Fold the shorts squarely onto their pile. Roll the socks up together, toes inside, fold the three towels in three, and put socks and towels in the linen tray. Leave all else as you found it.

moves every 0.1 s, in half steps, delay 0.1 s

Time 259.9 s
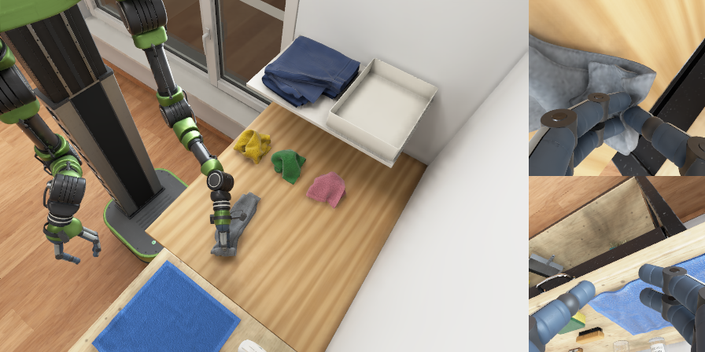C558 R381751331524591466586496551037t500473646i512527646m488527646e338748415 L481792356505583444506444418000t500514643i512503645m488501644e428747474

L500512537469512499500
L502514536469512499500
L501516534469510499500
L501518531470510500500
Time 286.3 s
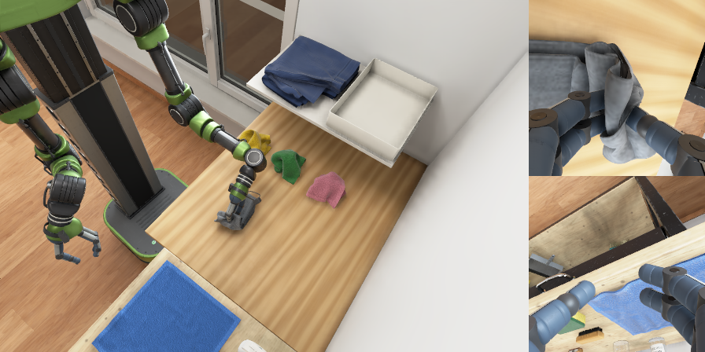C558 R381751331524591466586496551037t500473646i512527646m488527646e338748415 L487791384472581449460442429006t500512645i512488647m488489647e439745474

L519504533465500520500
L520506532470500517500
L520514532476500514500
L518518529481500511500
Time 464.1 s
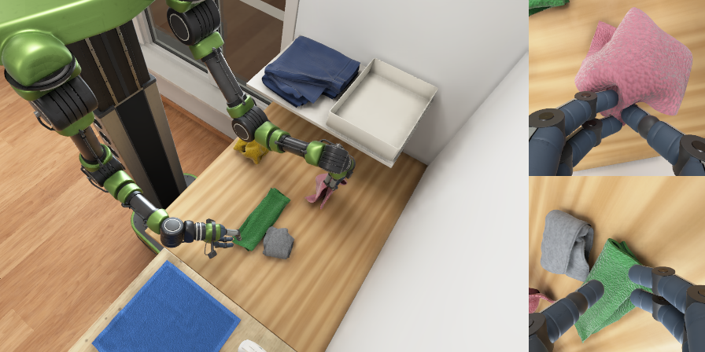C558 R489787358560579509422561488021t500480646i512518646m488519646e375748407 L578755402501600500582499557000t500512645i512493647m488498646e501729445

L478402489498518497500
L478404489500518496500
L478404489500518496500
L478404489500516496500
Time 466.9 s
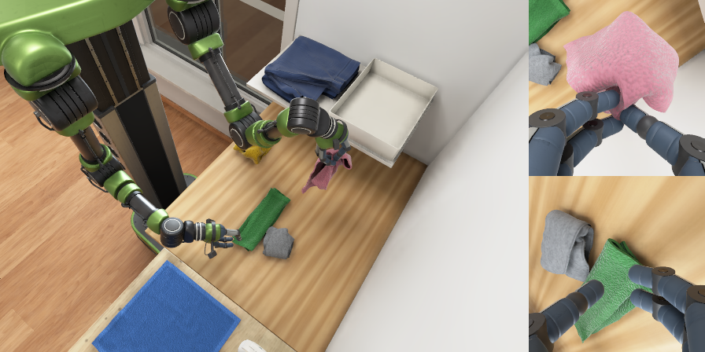C558 R489787358560579509422561488021t500480646i512518646m488519646e375748407 L564704393524597499594477524000t500511644i512494647m488499646e499721431

hold
hold
hold
hold
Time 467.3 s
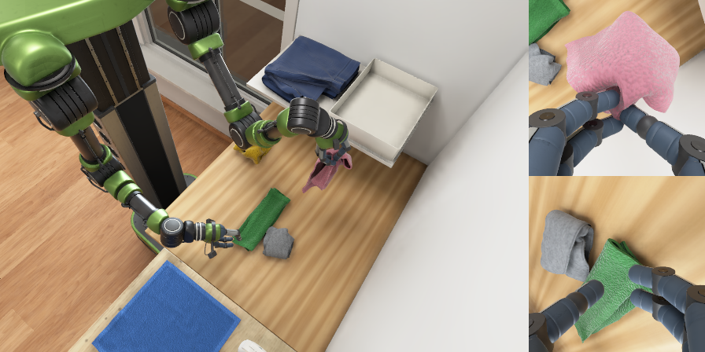C558 R489787358560579509422561488021t500480646i512518646m488519646e375748407 L564704393524597499594477524000t500511644i512494647m488499646e499721431

hold
hold
hold
hold
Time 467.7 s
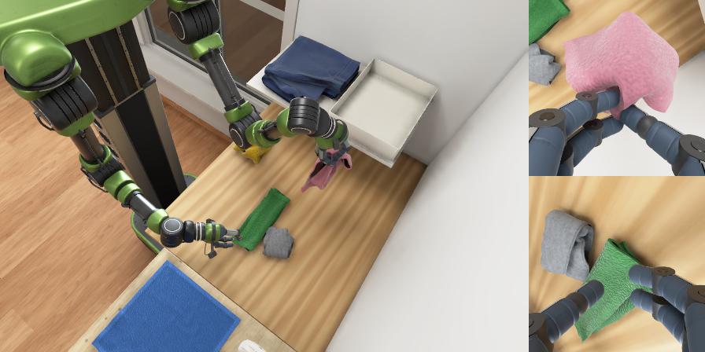C558 R489787358560579509422561488021t500480646i512518646m488519646e375748407 L564704393524597499594477524000t500511644i512494647m488499646e499721431

hold
hold
hold
hold
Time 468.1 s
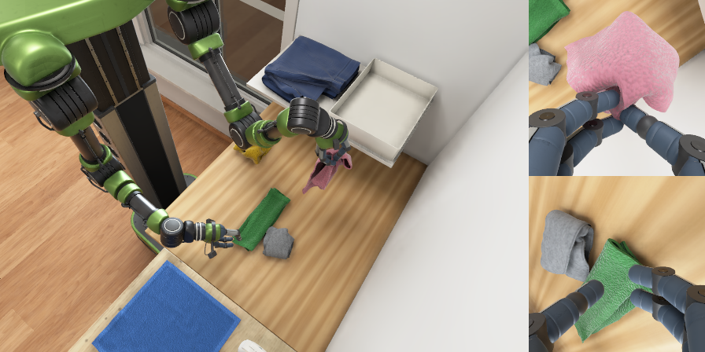C558 R489787358560579509422561488021t500480646i512518646m488519646e375748407 L564704393524597499594477524000t500511644i512494647m488499646e499721431

hold
hold
hold
hold
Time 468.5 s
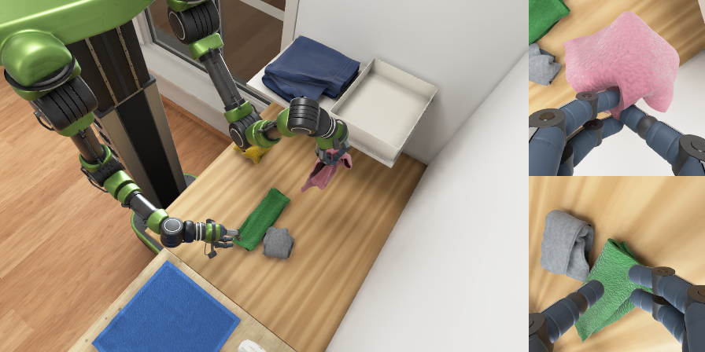C558 R489787358560579509422561488021t500480646i512518646m488519646e375748407 L564704393524597499594477524000t500511644i512494647m488499646e499721431

hold
hold
hold
hold
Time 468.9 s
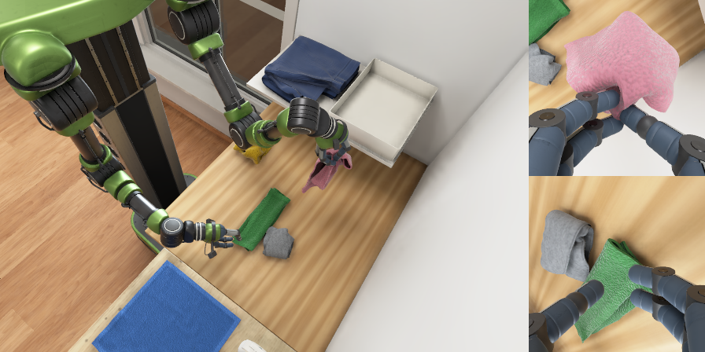C558 R489787358560579509422561488021t500480646i512518646m488519646e375748407 L564704393524597499594477524000t500511644i512494647m488499646e499721431

hold
hold
hold
hold
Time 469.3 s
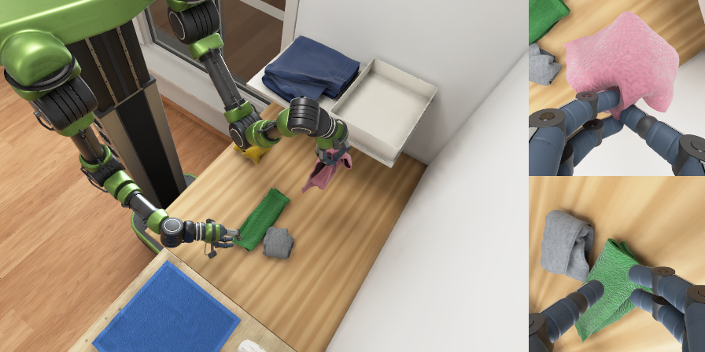C558 R489787358560579509422561488021t500480646i512518646m488519646e375748407 L564704393524597499594477524000t500511644i512494647m488499646e499721431

hold
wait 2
B497500500
B486500500
B471499500
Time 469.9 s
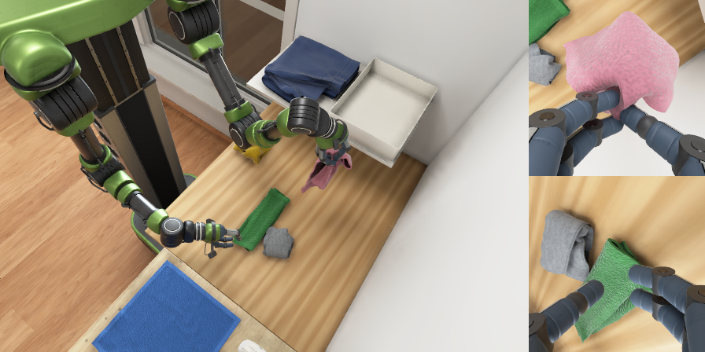C558 R489787358560579509422561488021t500480646i512518646m488519646e374748408 L563705393524597499594477524000t500511644i512494647m488499646e497721432

B457498500
B448498500
B445498501
B448498501
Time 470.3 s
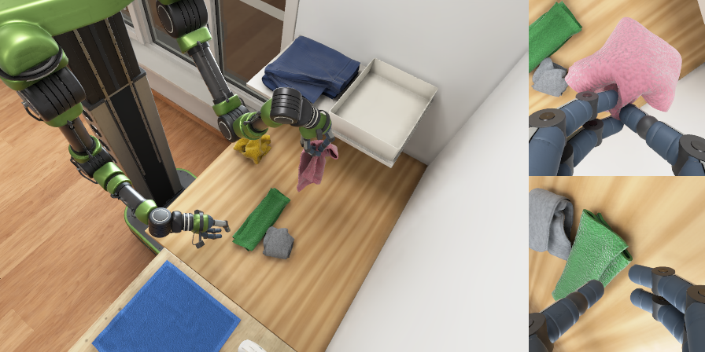C558 R473787371560579509422561488021t500480646i512518646m488519646e356748422 L547704406524597499594477524000t500511644i512494647m488499646e480722445

B456498500
B469499500
B484500500
hold
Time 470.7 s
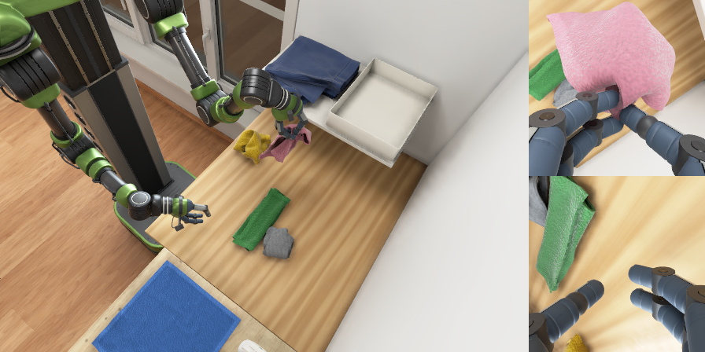C558 R458786382561579509422561488021t500480646i512518646m488519646e345748430 L532704417524597499594477524000t500511644i512494647m488499646e469721454

hold
hold
hold
hold
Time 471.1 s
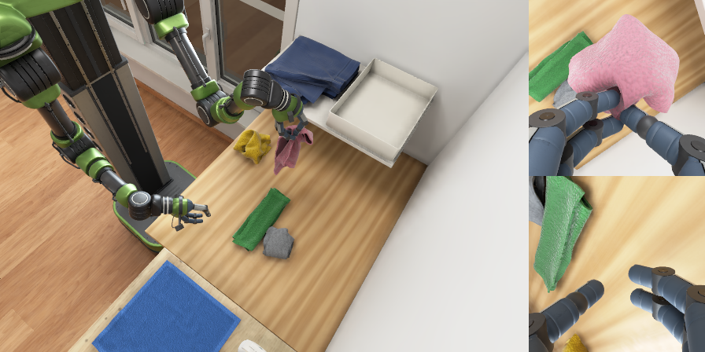C558 R460787381560579509422561488021t500480646i512518646m488519646e346748430 L535705416523597500594477524000t500511644i512494647m488499646e469721454

hold
hold
hold
hold
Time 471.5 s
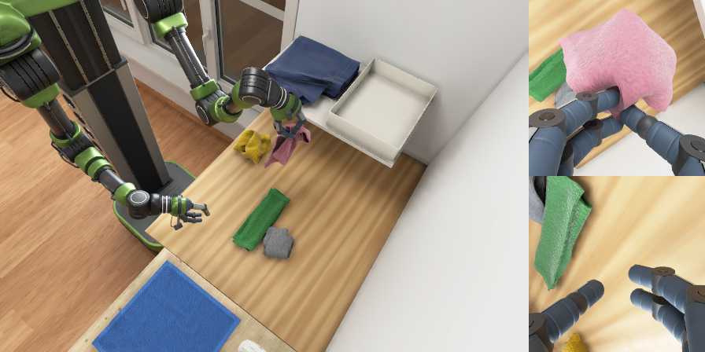C558 R459787382561579509422561488021t500480646i512518646m488519646e345748430 L533704417524597499594477524000t500511644i512494647m488499646e469721454

hold
hold
hold
hold
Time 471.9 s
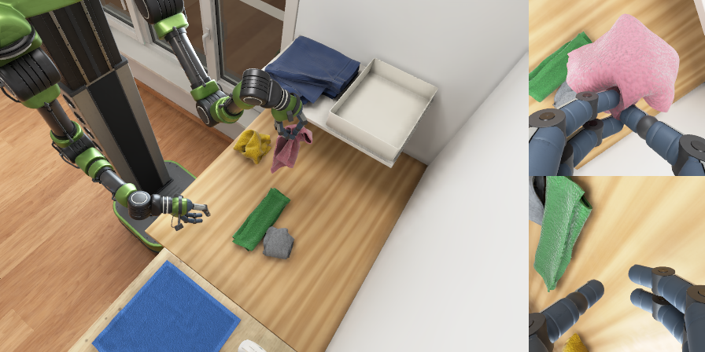C558 R459787381560579509422561488021t500480646i512518646m488519646e345748430 L534704416524597499594477524000t500511644i512494647m488499646e469721454

hold
hold
hold
hold
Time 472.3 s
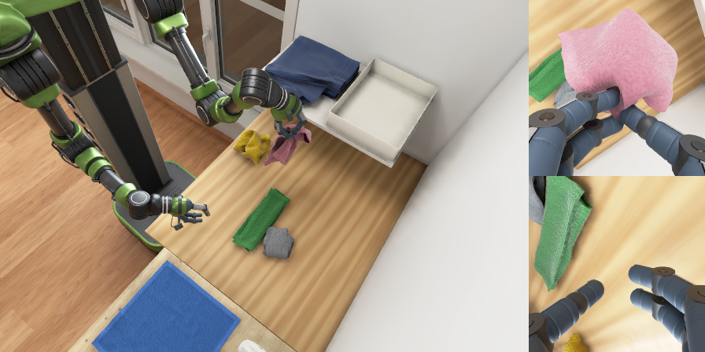C558 R459787381560579509422561488021t500480646i512518646m488519646e345748430 L534704416524597499594477524000t500511644i512494647m488499646e469721454

hold
hold
hold
hold
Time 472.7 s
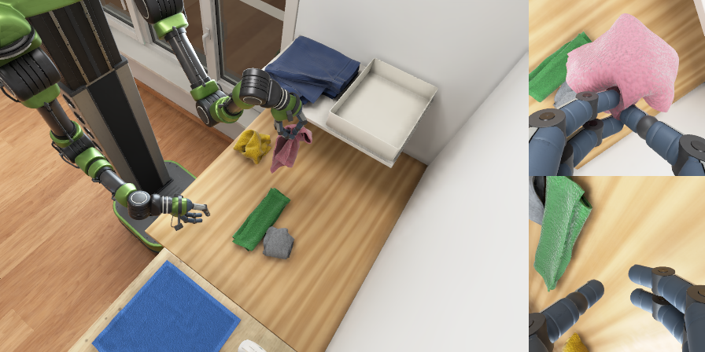C558 R459787381560579509422561488021t500480646i512518646m488519646e345748430 L534704416524597499594477524000t500511644i512494647m488499646e469721454

hold
hold
hold
hold
